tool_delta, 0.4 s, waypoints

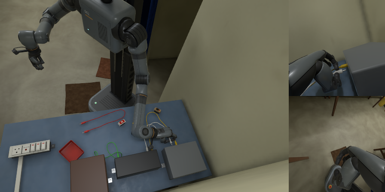R -518 881 702, 39 83 -40, -60 56 57, 6, tips 17 30 108, 25 62 109, 6 44 75, -13 40 67. L 319 999 330, 56 81 -17, -79 47 -39, 0, tips 17 -33 108, 25 -55 110, 6 -45 63, -14 -43 56. Base. Camera 1049, 13 83 54, 99 -15 0

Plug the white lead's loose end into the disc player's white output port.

R500500500500500500499t500500500i500500500m500500500r500500500 L504500501500500500499t501492496i499508495m500500500r500500500 B500500500
